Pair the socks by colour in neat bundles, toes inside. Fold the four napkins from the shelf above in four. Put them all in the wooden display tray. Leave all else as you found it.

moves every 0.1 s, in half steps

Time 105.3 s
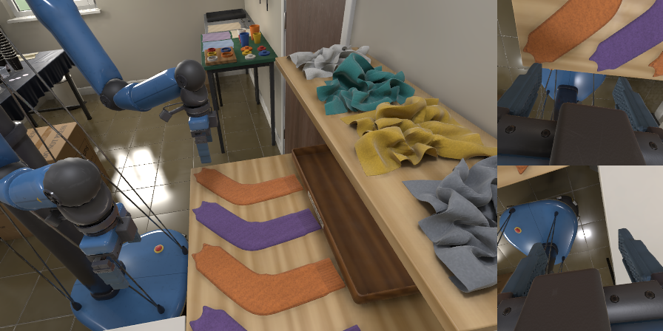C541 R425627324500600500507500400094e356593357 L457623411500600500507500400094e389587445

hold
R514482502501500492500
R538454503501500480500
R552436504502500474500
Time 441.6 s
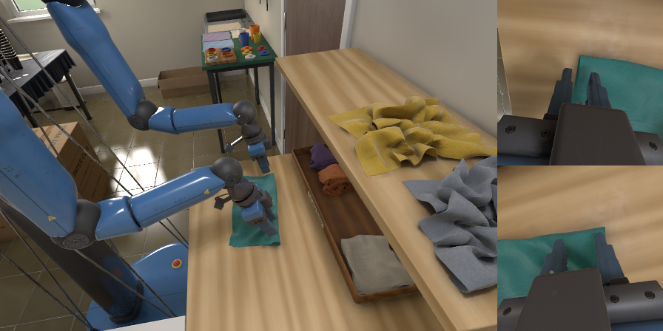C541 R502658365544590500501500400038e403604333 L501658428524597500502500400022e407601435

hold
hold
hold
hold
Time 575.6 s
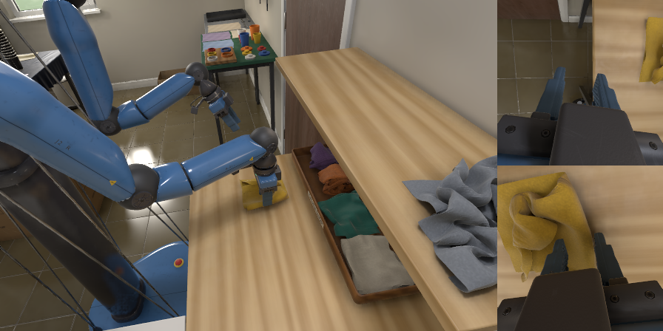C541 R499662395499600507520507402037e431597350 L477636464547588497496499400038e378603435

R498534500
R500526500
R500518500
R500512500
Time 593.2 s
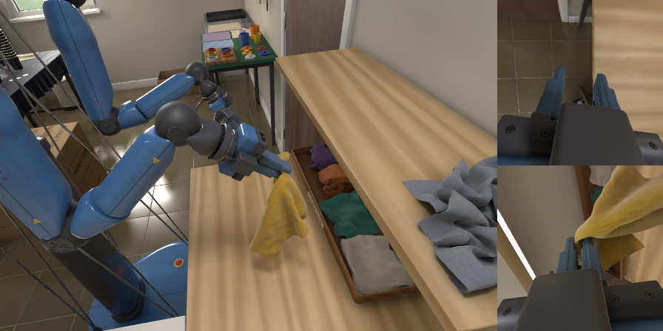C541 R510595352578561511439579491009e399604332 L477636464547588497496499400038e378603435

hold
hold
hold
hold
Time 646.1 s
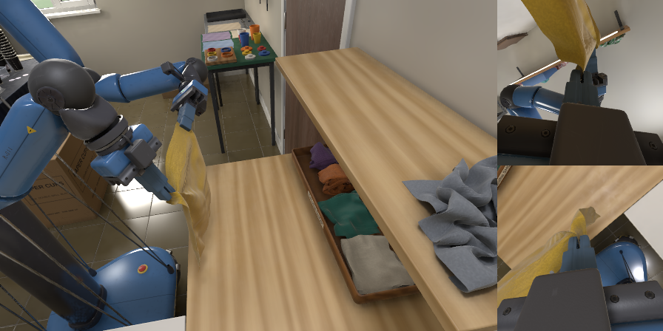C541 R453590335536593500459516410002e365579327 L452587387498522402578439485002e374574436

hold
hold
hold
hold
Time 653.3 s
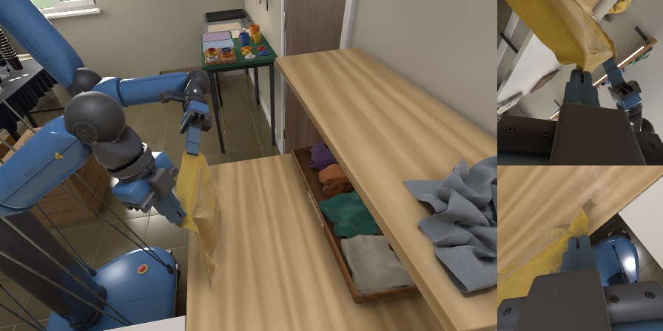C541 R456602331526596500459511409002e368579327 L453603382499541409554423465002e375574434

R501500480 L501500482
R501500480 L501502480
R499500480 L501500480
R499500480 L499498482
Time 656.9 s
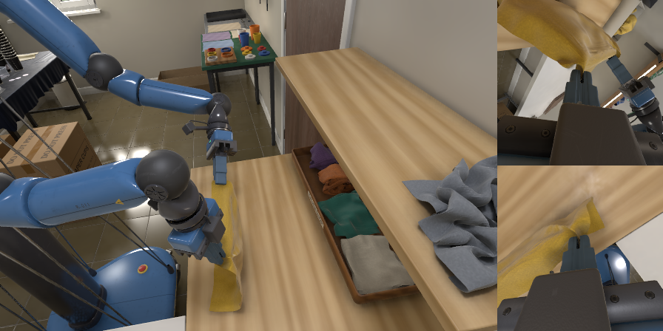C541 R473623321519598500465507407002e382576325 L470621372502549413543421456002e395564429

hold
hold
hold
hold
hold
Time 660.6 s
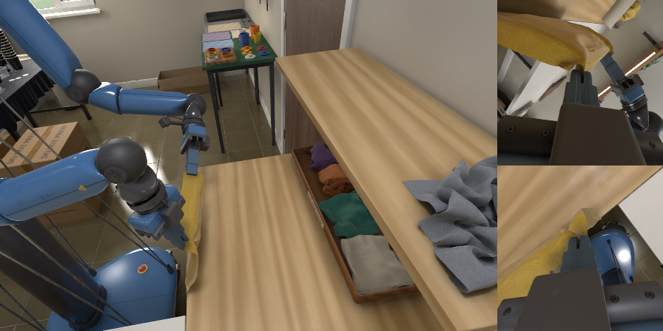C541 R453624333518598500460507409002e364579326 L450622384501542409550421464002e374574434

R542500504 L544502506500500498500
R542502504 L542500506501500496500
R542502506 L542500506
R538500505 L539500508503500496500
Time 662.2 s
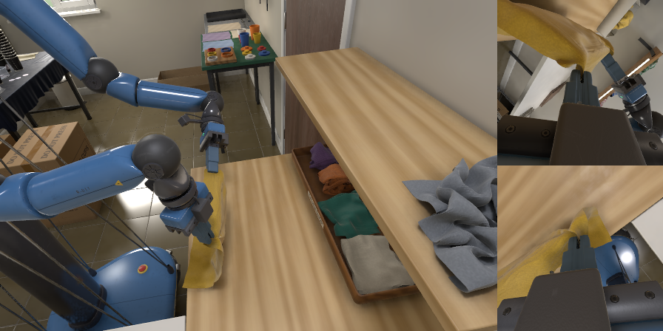C541 R466625335518598500459507409002e376577328 L463623386502543410547420463002e388568435

R517500507500498500500 L512502504519504493500
R527500510500496502500 L517504507530508490500
R531500511500496502500 L521502509532508490500
R529500508500496500500 L521502509532506490500
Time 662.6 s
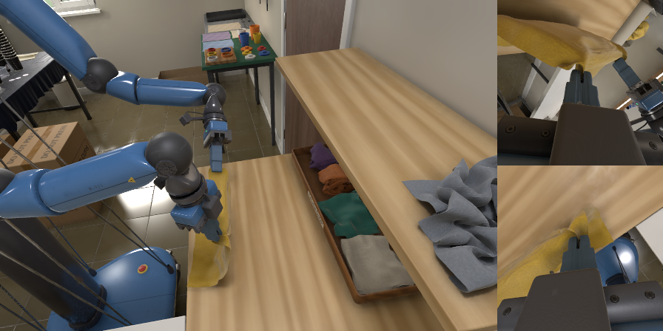C541 R471625336517599500462506408002e382576328 L467623387502559419540426447002e389568433

R527500508502496500500 L519504507532506488500
R527500510 L517504509532508488500
R525500510500498500500 L517502509532508490500
R527498510500496500500 L519500509532508490500
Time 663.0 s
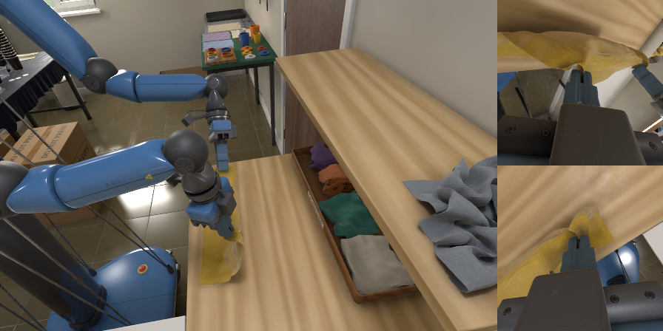C541 R477625338516599501464507407002e388574329 L471624389503577436531438428002e390567431

R529500510500496500500 L521500509532508490500
R527500510500496502500 L521502509532506490500
R525500508498496502500 L519504507529502492500
R523500507498494502500 L517504507529500494500
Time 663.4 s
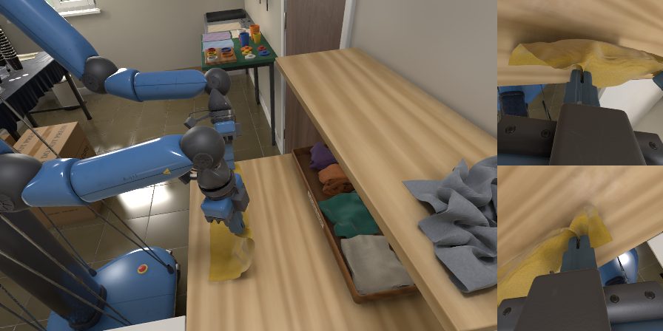C541 R483625340515599501467506406002e395572330 L475625391506589455524455414002e393565427

R521500507498494500500 L517504507529500496500
R521500507496496499500 L517504507529498496500
R523500507496496501500 L517502507529498496500
R525500508498494502500 L518502505529500494500
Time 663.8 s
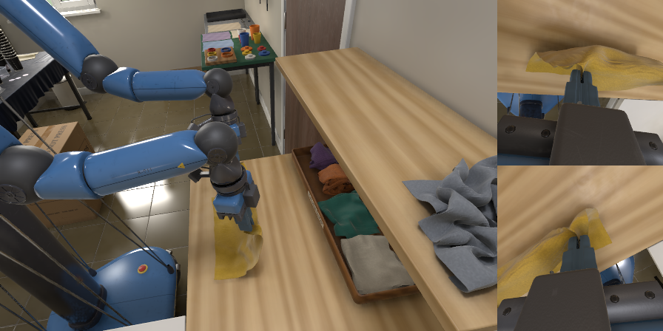C541 R488626342514599499471503404002e400569332 L479626392510597476524474406002e396562422

R523500507498494500500 L517504507531500494500
R523500507498494500500 L517502507531500496500
R523500507498494502500 L517500507529500496500
R518500505 L514498504521498495500
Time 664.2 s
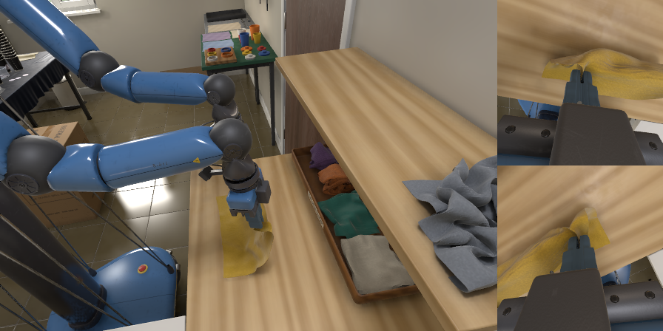C541 R494626344514599498475502403002e406565333 L484626394513599499523496403002e400559417

R508500501498500500500 L506500503510500497500
hold
hold
L498498500
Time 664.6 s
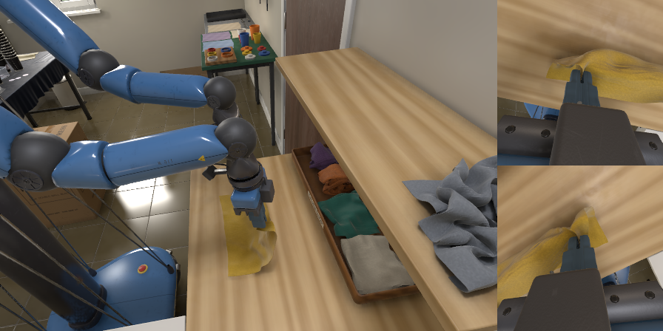C541 R495626344514599497475501403002e408564333 L484626394514599503523500403002e400558415

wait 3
R500500500
R500500500
hold
hold
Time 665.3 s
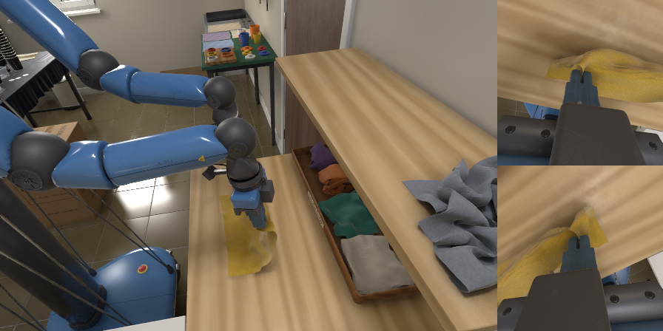C541 R495626344514599497475501403002e408564333 L484626394514599503523500403002e400558415

R500504500 L498504500
R500518500e500516500 L498518500e500516500
R500532500e500534500 L500534500e500534500
R498542500e500544500 L500542500e502542500
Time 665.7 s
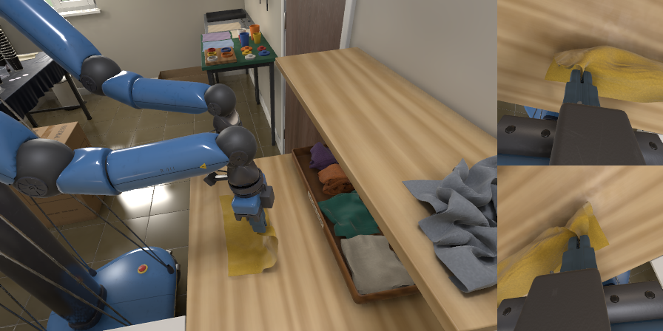C541 R495632344514599497475501403002e408568333 L484632394514599503523500403002e400561415

R500540500e500542500 L502540500e502540500
R500532500e500538500 L500532500e500538500
R500516500e500522500 L500516500e500522500
hold
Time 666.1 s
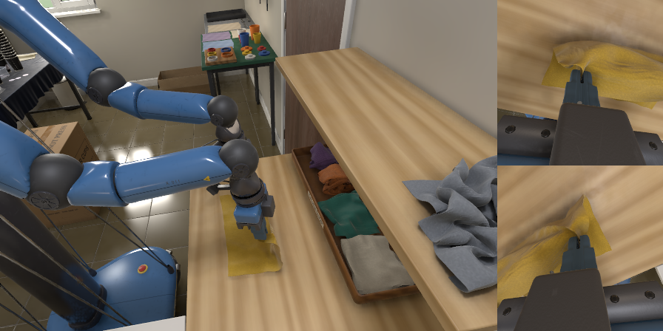C541 R495638344513599497475501403002e408576333 L485638394514599503523500403002e400569415

hold
R498500500
hold
hold
R496512499500494502500 L504512503499498504500
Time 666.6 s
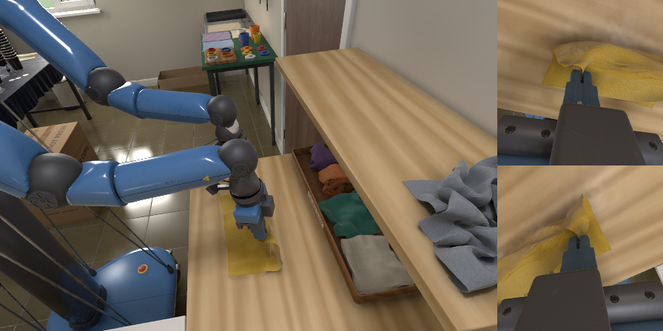C541 R495637344514599497475501403002e408575333 L484638394514599503523500403002e400569415

R488524500499490504500 L506522503499498506500
R480530499499490504500 L496528499499496504500
R472532498500488502500 L480532497500496502500
R468532497500488502500 L472532496500496502500
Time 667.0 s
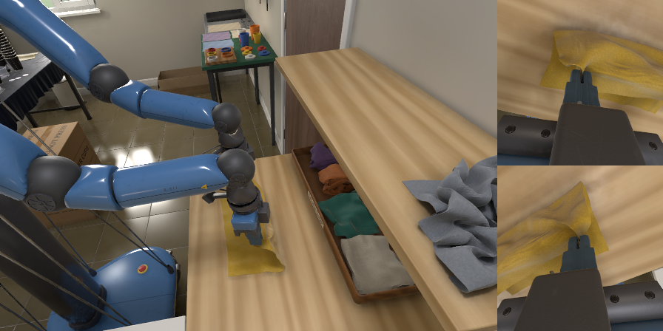C541 R491644344511599498483500401002e405577333 L483644394511599503526500403002e402567415

R468530497502490502500 L472530496500496502500
R470528498502490502500 L474528496500496502500
R472526498500492502500 L474526496500496502500
R474524498499492504500 L474526496499496504500
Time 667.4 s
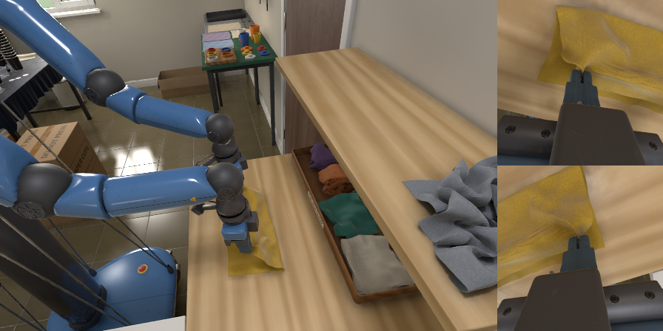C541 R485650343510600499490500400002e400580332 L478650393509600503529500404002e399570415

R474524496499492504500 L476524497
R472524496500492502500 L476522497500498502500
R474522498502494502500 L476522497500498502500
R484512498 L484512498498498502500
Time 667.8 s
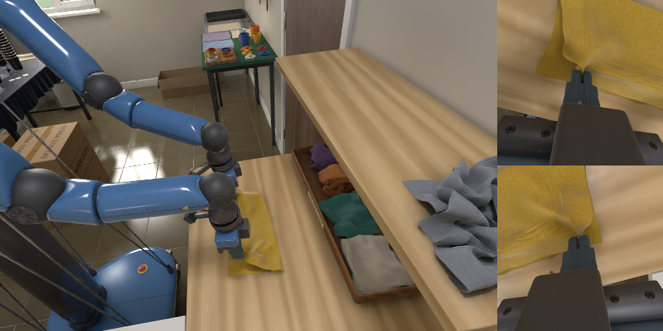C541 R478656343507600500496500400002e396582331 L472656392507600503531501405002e396572415

hold
hold
hold
hold
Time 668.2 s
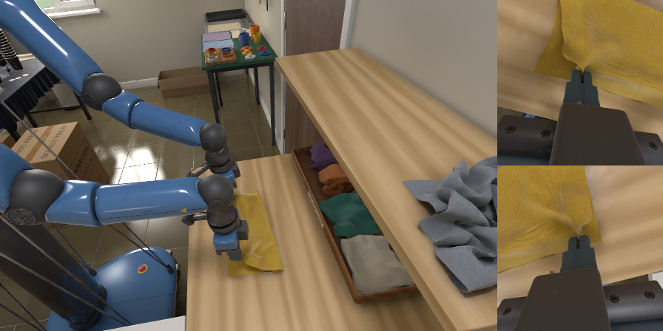C541 R478656342507600500496500400002e396582331 L471656392507600502531500405002e396572415

hold
R493510509500494502500 L493510507502502500500
R487522518500488502500 L488520514500504502500
R487526520500486502500 L485526518500504502500
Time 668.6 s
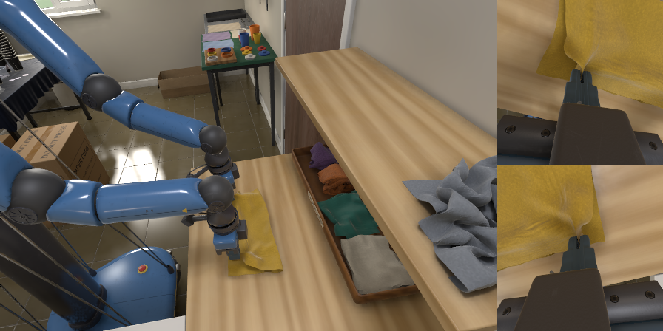C541 R477659344506600500501500400002e396582332 L470658394506600502530500404002e395573416

R487524520500486502500 L487526518500504502500
R490520515 L490522515
R493518509 L495518509
R493518507 L495520507
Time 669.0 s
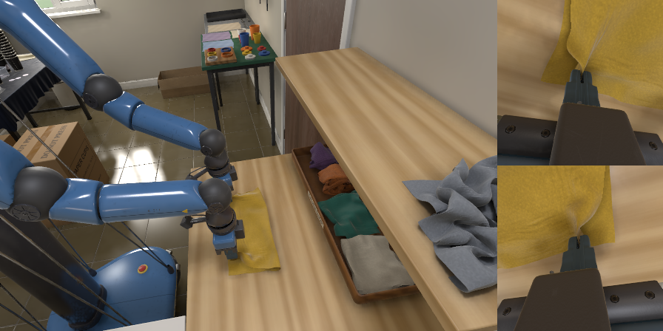C541 R474664348505600500507500400002e396582333 L468664397505600502528500404002e395573417

R495516507 L495518507
R495512503 L497516504
R500506502 L498512502500500500510
L497506504500500500506
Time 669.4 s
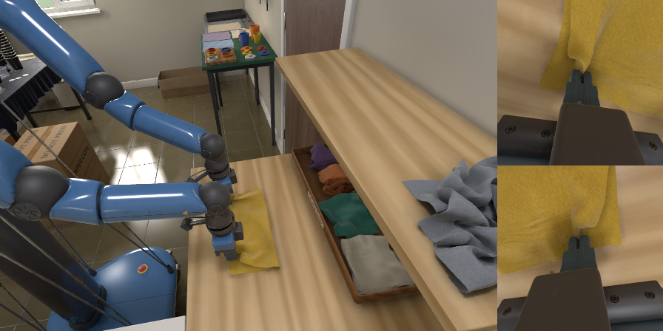C541 R474666349505600501507500400002e396582333 L467667398505600502528500404002e396572417

R500500500 L497502508500500500511
L497502508
L497502508500500500514
L497502508
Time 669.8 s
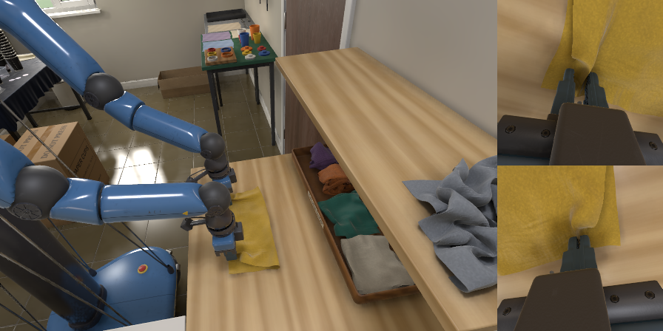C541 R474666349505600501507500400002e396582333 L467668400505600501528500404020e395573418

L497502508500500500507
L497502508
R500500500500498500507 L497502508500500500506
R501500496 L497502508
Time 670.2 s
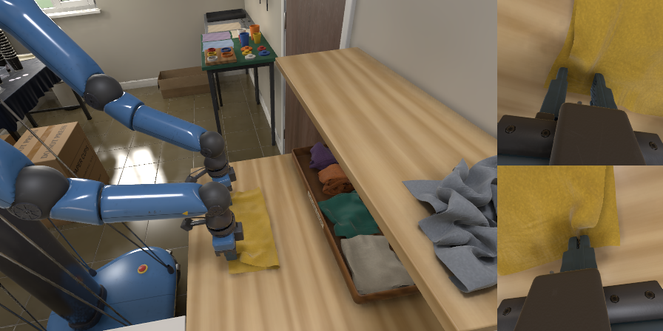C541 R474667349505600501508500400002e396582333 L466668401505600501528500404033e394574419

R499500492500500500516 L497502508502500500507
R499500490 L497502510
R501500490 L497502508500500500500
hold
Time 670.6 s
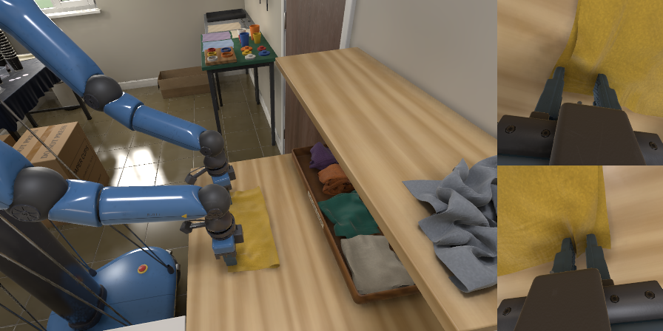C541 R474667347505600501508500400018e396582333 L466668403505600502528500404040e393575420

hold
R500498500
hold
hold
hold
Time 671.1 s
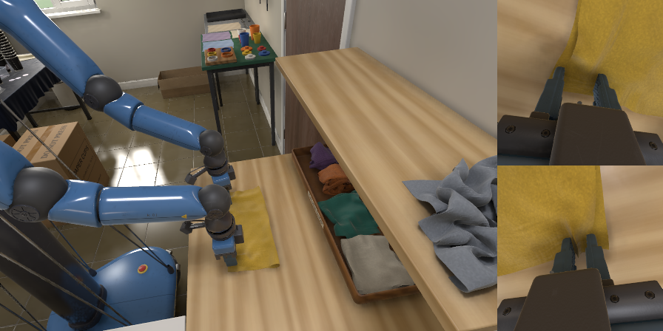C541 R474666346505600501508500400018e396582333 L466668403505600501528500404040e393575420

R500484500500500500504 L500486502
R500466500500500500508 L500472502
R500460500 L500466500
R500462498500500500513 L498466502500500500505
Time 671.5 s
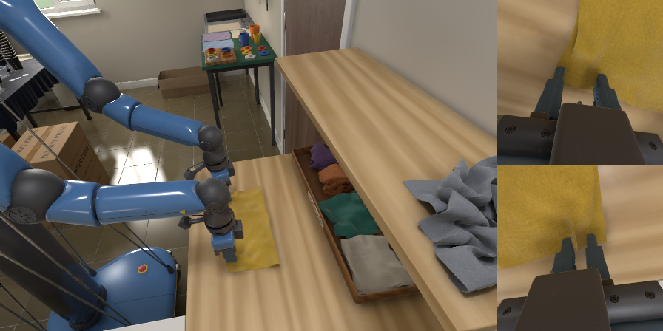C541 R474661346505600501508500400022e394583332 L466663403505600502528500404040e390577421

R511470492500498502500 L491466517500504498500
R527480484499496504506 L483468532501508496510
R533484483499496504500 L480468540501508494500
R531484482499496504505 L480468542503508494505
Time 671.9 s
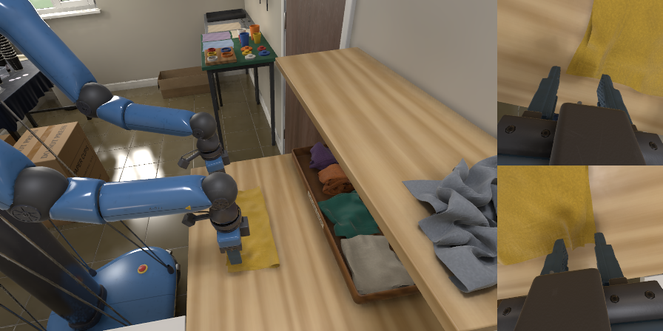C541 R478655343503600501510500400037e399580332 L463655409508600501523500403050e381582425

R531484480499496504500 L480468542503510494500
R531484480500496502506 L480468540501510494505
R531484480500496502500 L480468540501508496500
R527484482499496504500 L481472536503508496500
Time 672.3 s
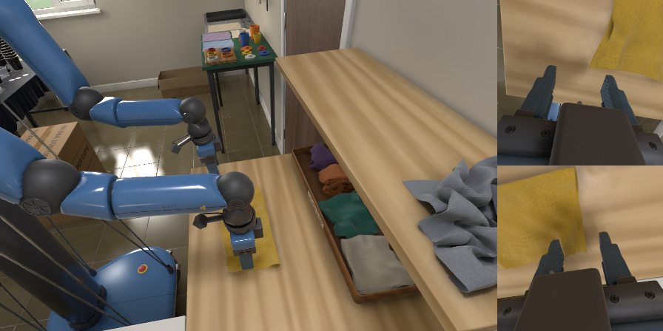C541 R485652339501600501513500401048e407576331 L458648418512599502517500401060e372586429

R518490490 L489484523
R507496497 L497494508
L500498500500500500500
hold
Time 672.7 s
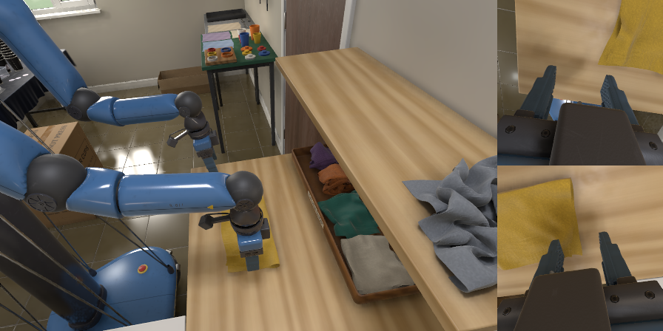C541 R488651338500600500514500401048e410574331 L457646421514599502514500401060e370586429

R498500502 L499498504500500498497
R495500505500504500500 L492482527501504494500
R494500511500506500500 L485464550501506490493
R492500515500508500500 L483456560500506488500
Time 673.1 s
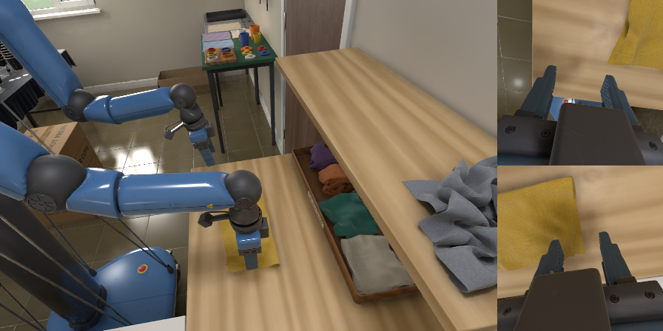C541 R487651339500600500511500401048e410574331 L455640428519598502511500401056e365588431

R490500515500510500497 L483454562500508488490
R492500513500510498500 L483454560502508488500
R494500511502508498500 L483456560502508488497
R494500511502508500500 L483456560502506488500
